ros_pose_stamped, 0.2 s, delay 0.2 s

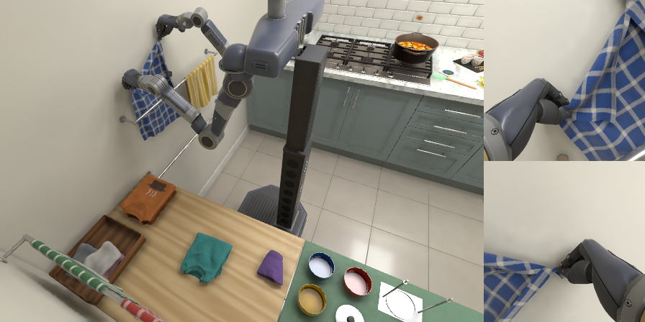R 662 -60 1423, 63 13 -76, 75 16 65, 0, tips 12 48 122, 21 45 124, 2 53 128, -13 47 122, -28 49 109. L 653 209 1303, 67 -11 -74, -73 12 -67, 0, tips 14 -39 125, 22 -52 126, 3 -50 126, -13 -46 122, -28 -49 110. Base. Camera -296 891 1899, 33 -57 -75, -89 -44 -6
right_pose: {position: {x: 0.6622, y: -0.0599, z: 1.4228}, orientation: {x: 0.590, y: 0.731, z: 0.266, w: 0.217}}
right_gripper: {position: 0.0000}
right_thumb: {thumb_x: 0.0115, thumb_y: 0.0482, thumb_z: 0.1224}
right_index: {index_x: 0.0208, index_y: 0.0446, index_z: 0.1236}
right_middle: {middle_x: 0.0022, middle_y: 0.0529, middle_z: 0.1277}
right_ring: {ring_x: -0.0127, ring_y: 0.0472, ring_z: 0.1219}
right_little: {little_x: -0.0279, little_y: 0.0495, little_z: 0.1095}
left_pose: {position: {x: 0.6533, y: 0.2090, z: 1.3026}, orientation: {x: -0.602, y: 0.712, z: -0.276, w: 0.234}}
left_gripper: {position: 0.0000}
left_thumb: {thumb_x: 0.0141, thumb_y: -0.0391, thumb_z: 0.1251}
left_index: {index_x: 0.0217, index_y: -0.0519, index_z: 0.1261}
left_middle: {middle_x: 0.0034, middle_y: -0.0496, middle_z: 0.1259}
left_ring: {ring_x: -0.0127, ring_y: -0.0465, ring_z: 0.1220}
left_little: {little_x: -0.0276, little_y: -0.0489, little_z: 0.1095}
base: {forward: 0.0000, left: 0.0000, turn_left: 0.000}

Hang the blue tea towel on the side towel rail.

right_pose: {position: {x: 0.6643, y: -0.0598, z: 1.3984}, orientation: {x: 0.590, y: 0.732, z: 0.265, w: 0.215}}
right_thumb: {thumb_x: 0.0179, thumb_y: 0.0709, thumb_z: 0.1108}
right_index: {index_x: 0.0185, index_y: 0.0320, index_z: 0.1175}
right_middle: {middle_x: 0.0047, middle_y: 0.0397, middle_z: 0.1206}
right_ring: {ring_x: -0.0127, ring_y: 0.0476, ring_z: 0.1219}
right_little: {little_x: -0.0278, little_y: 0.0495, little_z: 0.1095}
left_pose: {position: {x: 0.6546, y: 0.2093, z: 1.2792}, orientation: {x: -0.601, y: 0.712, z: -0.276, w: 0.234}}
left_thumb: {thumb_x: 0.0190, thumb_y: -0.0710, thumb_z: 0.1099}
left_index: {index_x: 0.0191, index_y: -0.0324, index_z: 0.1170}
left_middle: {middle_x: 0.0047, middle_y: -0.0402, middle_z: 0.1209}
left_ring: {ring_x: -0.0127, ring_y: -0.0464, ring_z: 0.1221}
left_little: {little_x: -0.0276, little_y: -0.0497, little_z: 0.1095}
base: {forward: -0.0002, left: 0.0000, turn_left: 0.000}
